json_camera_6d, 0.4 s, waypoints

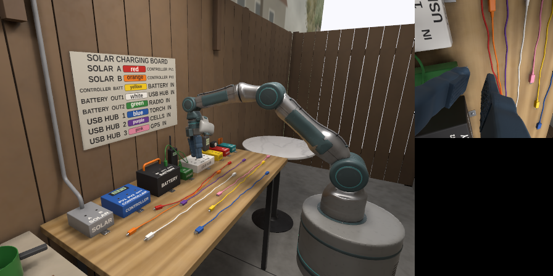R -43 87 1150, 12 99 4, 55 -3 -83, 22. Base. Camera 513, 0 -96 -27
{"arm": {"position": [-0.043, 0.087, 1.150], "rotation": [0.826, -0.122, 0.551, 0.551, -0.029, -0.834], "gripper": 0.022}, "base": [0.000, 0.000, 0.000]}

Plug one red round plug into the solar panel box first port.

{"arm": {"position": [-0.044, 0.087, 1.149], "rotation": [0.826, -0.127, 0.550, 0.551, -0.029, -0.834], "gripper": 0.022}, "base": [-0.014, 0.081, 0.002]}
